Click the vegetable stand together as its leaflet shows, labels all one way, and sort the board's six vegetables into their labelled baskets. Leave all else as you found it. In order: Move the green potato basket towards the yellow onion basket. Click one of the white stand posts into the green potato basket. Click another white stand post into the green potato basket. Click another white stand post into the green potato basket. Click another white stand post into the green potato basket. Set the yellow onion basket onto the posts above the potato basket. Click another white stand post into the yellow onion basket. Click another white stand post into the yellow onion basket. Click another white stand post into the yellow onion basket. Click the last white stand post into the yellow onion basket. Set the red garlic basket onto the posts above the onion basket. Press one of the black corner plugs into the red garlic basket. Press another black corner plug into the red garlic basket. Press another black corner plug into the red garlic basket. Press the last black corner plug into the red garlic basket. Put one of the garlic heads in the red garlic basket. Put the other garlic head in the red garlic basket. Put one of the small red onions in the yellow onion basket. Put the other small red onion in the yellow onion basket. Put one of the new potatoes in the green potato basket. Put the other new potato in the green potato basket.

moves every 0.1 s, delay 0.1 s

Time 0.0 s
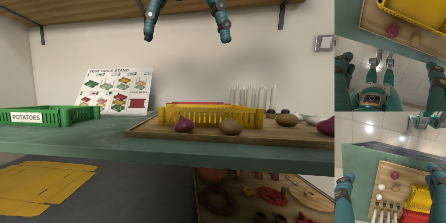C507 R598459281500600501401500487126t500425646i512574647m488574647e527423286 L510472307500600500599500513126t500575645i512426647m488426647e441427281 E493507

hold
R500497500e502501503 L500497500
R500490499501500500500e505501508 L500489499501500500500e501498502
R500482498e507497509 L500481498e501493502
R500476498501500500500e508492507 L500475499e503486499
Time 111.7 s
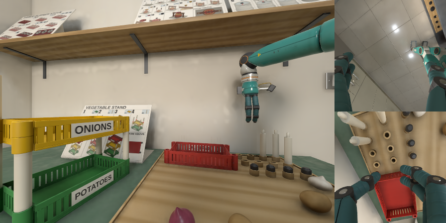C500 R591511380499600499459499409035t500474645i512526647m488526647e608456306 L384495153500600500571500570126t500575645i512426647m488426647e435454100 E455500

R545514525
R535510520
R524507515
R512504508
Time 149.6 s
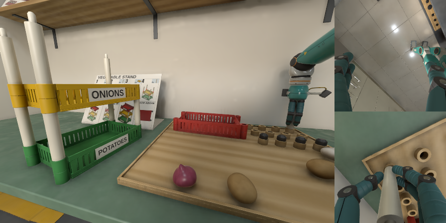C512 R627538372500600500435500424013t500482645i512511646m488513646e609459303 L375489170500600500581500558126t500575645i512426647m488426647e417448110 E464512

Rt500514495i500491496m500489496
Rt500515493i500489495m500488495
R500493500t500517492i500487494m500486494
R500480500t500518492i500487494m500485494
R500467500t500518492i500486494
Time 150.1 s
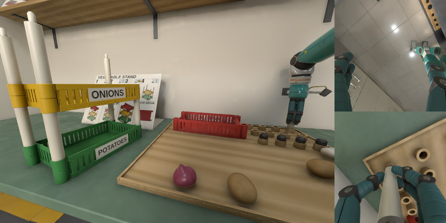C512 R627534372500600500435500424012t500483645i512510646m488513646e609458301 L375489170500600500581500558126t500575645i512426647m488426647e417448110 E464512

R499460500
R500461500
R500469500t500521490i500485493m500483493
R500480500t500523489i500483492m500481492
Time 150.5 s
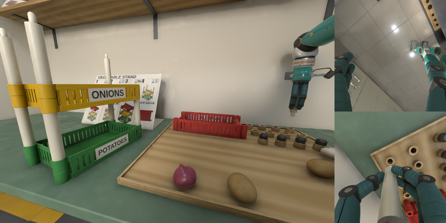C512 R627517372500600500435500424011t500483645i512509646m488512646e611454299 L375489170500600500581500558126t500575645i512426647m488426647e417448110 E464512

R500491500t500518492i500487494m500486494
hold
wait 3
B501501499
B505505496
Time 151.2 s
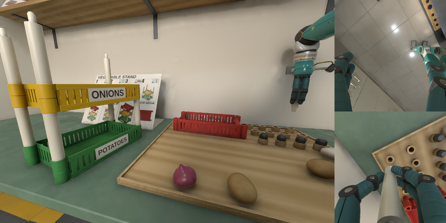C512 R627516372500600500435500424011t500483645i512509646m488512646e610454299 L375489170500600500581500558126t500575645i512426647m488426647e417448110 E464512

B510510492
B515516488
R497499500 B520521485
B525525482
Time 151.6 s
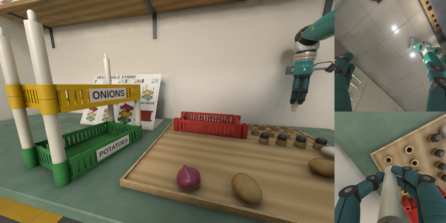C512 R627516372499600500436500424011t500483645i512509646m488512646e609454299 L375489170500600500581500558126t500575645i512426647m488426647e414448111 E464512

B528529479
B531531476
B534533474
B535535473
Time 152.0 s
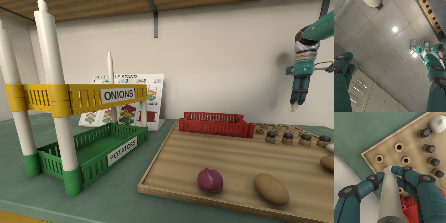C512 R627516372500600500435500424011t500483645i512509646m488512646e611454299 L375489170500600500581500558126t500575645i512426647m488426647e417448110 E464512

B535536473
B535535473
B534533474
B532532476
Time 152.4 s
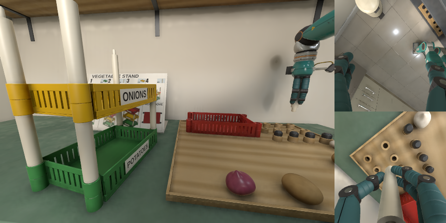C512 R627516372500600500435500424011t500483645i512509646m488512646e609454298 L375489170500600500581500558126t500575645i512426647m488426647e414448112 E464512

B529529478
B525526480
B521522483
B517517487
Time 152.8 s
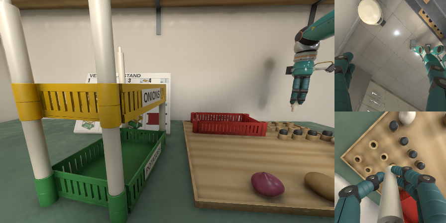C512 R627516372500600500435500424011t500483645i512509646m488512646e611454299 L375490170500600500581500558126t500575645i512426647m488426647e417448110 E464512

B512512491
B507507494
hold
hold
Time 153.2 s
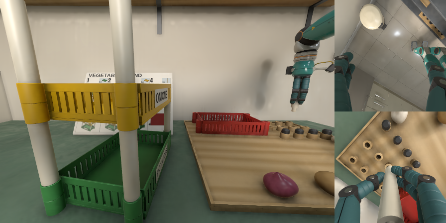C512 R627516372500600500435500424011t500483645i512509646m488512646e611454299 L375489170500600500581500558126t500575645i512426647m488426647e417448110 E464512

hold
hold
hold
hold
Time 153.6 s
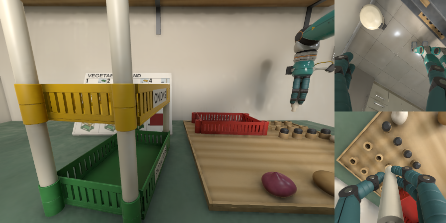C512 R627516372500600500435500424011t500483645i512509646m488512646e611454299 L375489170500600500581500558126t500575645i512426647m488426647e417448110 E464512

hold
hold
R485496497
R468492493500499500500
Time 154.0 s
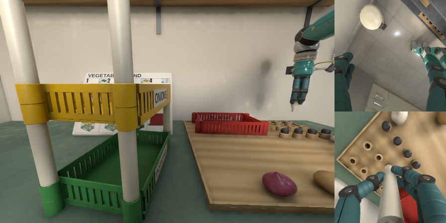C512 R622515371500600500436500423011t500483645i512509646m488512646e612453298 L375489170500600500581500558126t500575645i512426647m488426647e417448110 E464512

R454488490
R446486488500499500500
R441485488
R439485488500499501500t500521490i500485493m500483492
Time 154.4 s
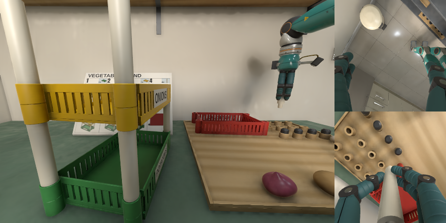C512 R602509367500600500437500423011t500483645i512509646m488512646e616451292 L375489170500600500581500558126t500575645i512426647m488426647e417448110 E464512

R438484487500498501500t500523489i500483492m500481491
R439484487t500526487i500481491m500479490
R439484487499499501500
R439485487499499501500
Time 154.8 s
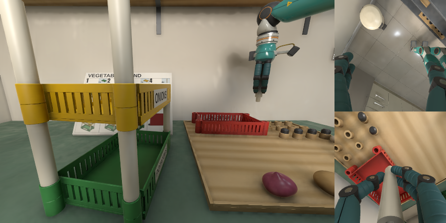C512 R572501360500600500439500421011t500483645i512509646m488512646e613450295 L375489170500600500581500558126t500575645i512426647m488426647e417448110 E464512

R439485487500498500500t500520491i500485493m500483493
R439484487t500518492i500487494m500485493e477492517
R439484487500499501500
R439483487500499501500
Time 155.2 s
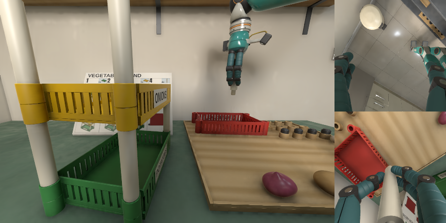C512 R546494353500600501440501420011t500483645i512509646m488512646e603447303 L375489170500600500581500558126t500575645i512426647m488426647e417448110 E464512

R440485488499498500500
R439484488
R439484487500499501500
R440484487500499501500e457486513
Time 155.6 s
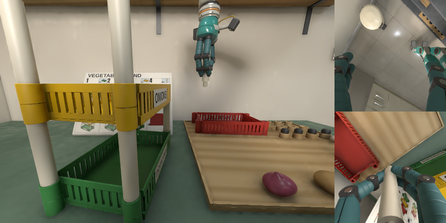C512 R519488347500600500442500419011t500483645i512509646m488512646e587443311 L375489170500600500581500558126t500575645i512426647m488426647e417448110 E464512

R443485488e456487510
R448486489500499500500
R460490491
R472492494501499501500
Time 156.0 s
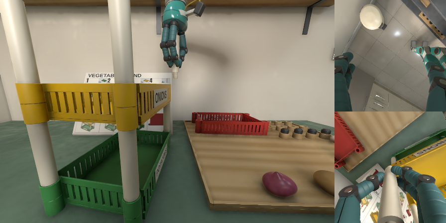C512 R500482343501600500443500418011t500483645i512509646m488512646e569438315 L375489170500600500581500558126t500575645i512426647m488426647e417448110 E464512

R486497497
hold
hold
R501500500
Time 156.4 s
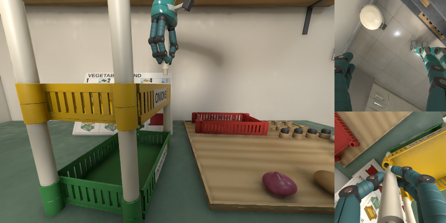C512 R497482342500600500443500418011t500483645i512509646m488512646e566438315 L375489170500600500581500558126t500575645i512426647m488426647e417448110 E464512

R501501501
R501507504499500500500
R502514508
R502515507
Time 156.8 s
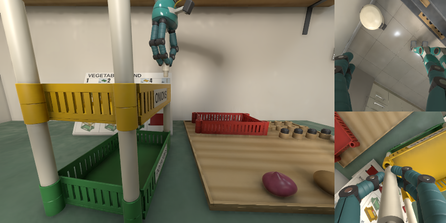C512 R497486344500600499443499418011t500483645i512509646m488512646e566439316 L375489170500600500581500558126t500575645i512426647m488426647e417448110 E464512

R502512504
R501510501
R500510500
R500512500
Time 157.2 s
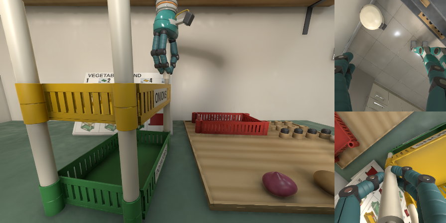C512 R497490345500600499443499418011t500483645i512509646m488512646e566441316 L375489170500600500581500558126t500575645i512426647m488426647e417448110 E464512

R500514500
R500514500
R500514500t500519492i500486494
R500515500t500522490i500484493m500482493
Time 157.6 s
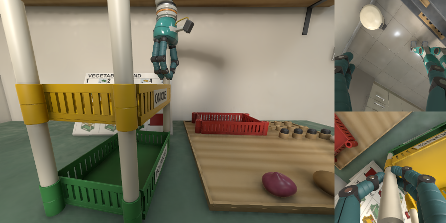C512 R497493345499600500443499418011t500483645i512509645m488512645e567443317 L375490170500600500581500558126t500575645i512426647m488426647e417448110 E464512

Rt500525488i500483492m500481492
R501509500t500526486i500482491m500480491
R501504500t500526487
R500500500
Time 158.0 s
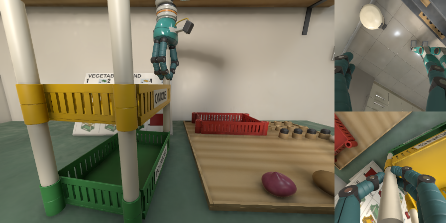C512 R497493345499600499443499418010t500483644i512509645m488512645e567443317 L375490170500600500581500558126t500575645i512426647m488426647e417448110 E464512

R500497500
R500496500
Rt500523489i500483492m500481492
Rt500518492i500487494m500486494
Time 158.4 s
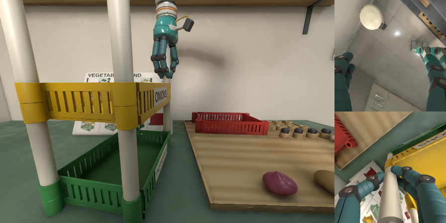C512 R498492345500600499443499418011t500483644i512509645m488512646e567442317 L375489170500600500581500558126t500575645i512426647m488426647e417448110 E464512

Rt500521491i500485493m500483493
R500500500t500517493i500488495m500486495
R500502500t500506498i500496499m500495499
R500504500t500499500i500501500m500501500
Rt500498500i500502500m500502500
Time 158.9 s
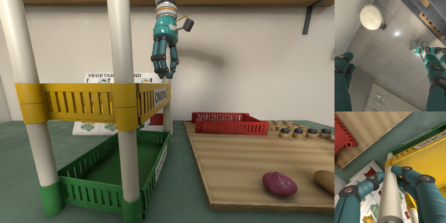C512 R497492345499600499443499418015t500481645i512511646m488514646e567443317 L375489170500600500581500558126t500575645i512426647m488426647e417448110 E464512

Rt500497499i500503499m500503499
Rt500497500i500504500m500504500
R501501500499499500500t500487500i500519500m500515500
R505496500500493500500t500480501i500526501m500522501
R511492499500487499500t500474500i500529500m500527500
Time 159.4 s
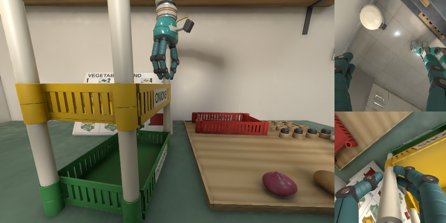C512 R498492345500600499447499415040t500469645i512526646m488526647e568443317 L375489170500600500581500558126t500575645i512426647m488426647e417448110 E464512

R517494498500481500500t500473500i500528500m500528500
R521498498500476500500t500474500i500528500m500528500
R523500498500473500500t500472500i500526500m500523500e521500495
R523500497499473500500t500476497i500524498m500524498e520498494
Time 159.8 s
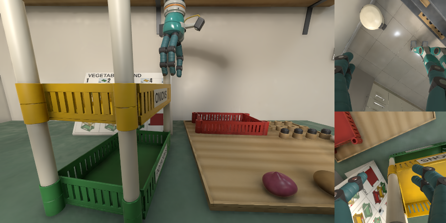C512 R507490344500600499478499402107t500436646i512560647m488560647e575443315 L375489170500600500581500558126t500575645i512426647m488426647e417448110 E464512

R522500497499473500500t500474489i500528490m500528490e520501494
R522501498500473500500t500474483i500529485m500531485
R522500499500473500500t500477483i500527484m500528484
R522502499499474499500t500485488m500518488
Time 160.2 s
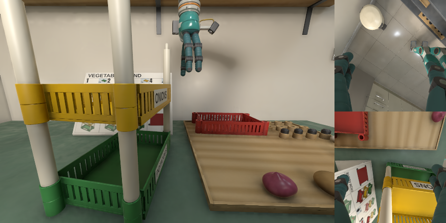C512 R517491343500600499519499402126t500404632i512593635m488594635e584444312 L375490170500600500581500558126t500575645i512426647m488426647e417448110 E464512

R521501500500474499500t500494494i500509494
R520502501500473500500
R519503503499473500500
R519504504499473500500
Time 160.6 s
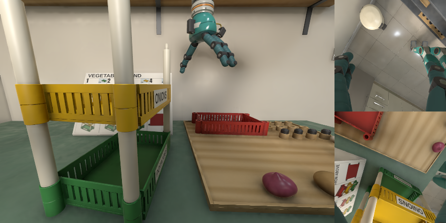C512 R525491344500600500552500415126t500399626i512602629m488601629e591446310 L375490170500600500581500558126t500575645i512426647m488426647e417448110 E464512

R519505506500473500500
R519505507500474500500
R518506509500474500500
R518508511500473500500
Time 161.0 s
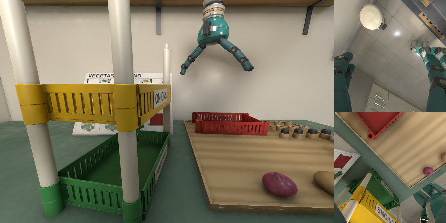C512 R534494347500600500584500446126t500399626i512602629m488601629e597447308 L375489170500600500581500558126t500575645i512426647m488426647e417448110 E464512

R517509514500473500500
R516510515500473500500
R515510516500473499500
R514511517500473499500
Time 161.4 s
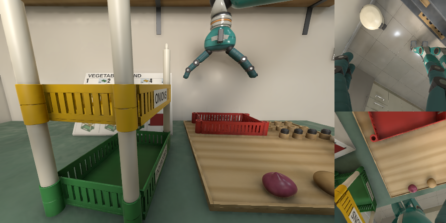C512 R540497353500600500598500479126t500399626i512602629m488601629e599449307 L375489170500600500581500558126t500575645i512426647m488426647e417448110 E464512

R513511517500473500500e500502500
R514511517500474500500
R515510517500474500500
R515511518500473500500
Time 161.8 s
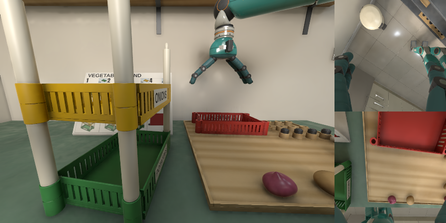C512 R546502360500600500598500519126t500399626i512602629m488601629e599450307 L375489170500600500581500558126t500575645i512426647m488426647e417448110 E464512

R514511518500473500500
R514511517500473500500
R514511517500473500500
R514511517500473500500
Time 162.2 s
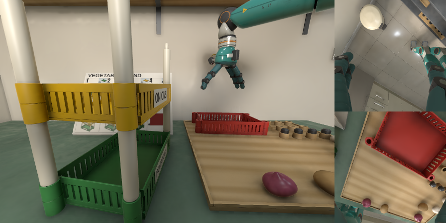C512 R552507368500600500582500557126t500399626i512602629m488601629e598453309 L375489170500600500581500558126t500575645i512426647m488426647e417448110 E464512

R514511517500473500500
R514511518500473499500
R514511518500473499500e492504506
R513510517500473500500e491503507
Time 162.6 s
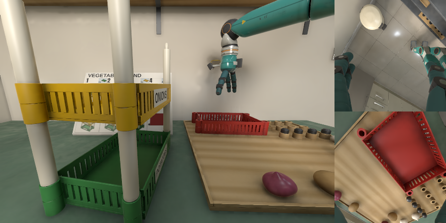C512 R558512376500600500553500585126t500399626i512602629m488601629e595455311 L375489170500600500581500558126t500575645i512426647m488426647e417448110 E464512

R514510517500474500500
R513511516500475500500
R511509513500480500500
R507505509500485500500
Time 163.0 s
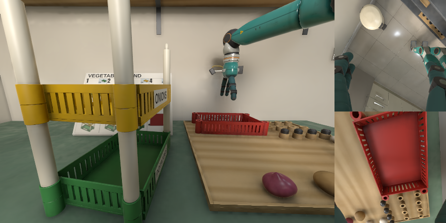C512 R564517383500600500518500598126t500399626i512602629m488601629e591458314 L375490170500600500581500558126t500575645i512426647m488426647e417448110 E464512

R504502505
R501501501500498499500
hold
R500500500500500500500
